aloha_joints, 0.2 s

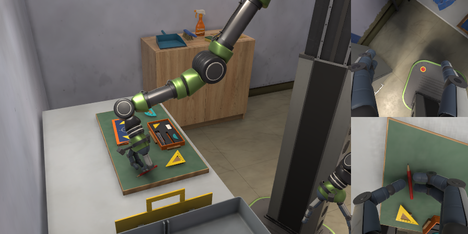R joints 25 27 49 39 -94 64, 566 -360 806, 1 5 -100, -4 -100 -5, 13, tips 0 -15 130, 12 14 131, -12 14 131. L joints 0 -40 89 53 -30 49, 210 213 688, 40 27 -88, 24 -95 -19, 126, tips 0 75 145, 12 -74 147, -12 -74 147. Torso joints 719. Camera 1112 374 1555, -61 -62 -50, -71 70 0
[-0.004, -0.695, 1.554, 0.932, -0.527, 0.860, 1.00, 0.000, 0.075, 0.145, 0.012, -0.074, 0.147, -0.012, -0.074, 0.147, 0.429, 0.474, 0.856, 0.683, -1.644, 1.119, 0.10, 0.000, -0.015, 0.130, 0.012, 0.014, 0.131, -0.012, 0.014, 0.131, 0.719]

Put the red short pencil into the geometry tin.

[-0.003, -0.695, 1.554, 0.932, -0.527, 0.860, 1.00, 0.000, 0.075, 0.145, 0.012, -0.074, 0.147, -0.012, -0.074, 0.147, 0.428, 0.483, 0.825, 0.682, -1.624, 1.105, 0.10, 0.000, -0.015, 0.130, 0.012, 0.014, 0.131, -0.012, 0.014, 0.131, 0.719]
